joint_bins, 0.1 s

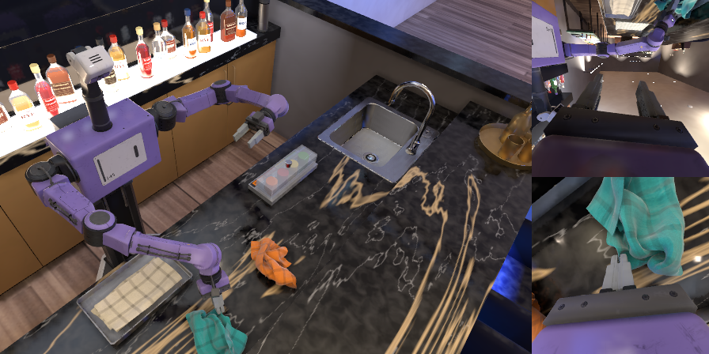R joints 90 3 76 40 53 80 42, 736 -94 41, 43 -17 -89, -37 -93 -1, 3. L joints 76 86 123 95 135 100 71, 448 316 346, 6 -98 -21, 99 3 15, 60. Torso joints 803. Base. Camera 1121 -455 1261, -40 55 -73, 75 65 8

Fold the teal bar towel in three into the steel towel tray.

134 132 128 135 128 130 126 2 128 127 128 127 128 128 128 162 128 128 128 128
